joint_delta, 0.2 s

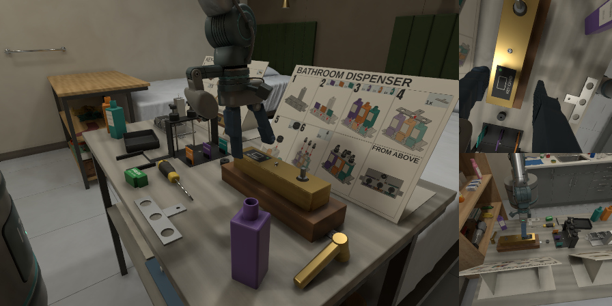R joints 2 45 105 -12 32 -76, 567 -46 119, -2 -11 -99, -99 11 1, 76. Torso joints 262. Camera 195 -447 357, 60 69 -40, 75 -66 -2

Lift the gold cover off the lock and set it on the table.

R562518455588518360500
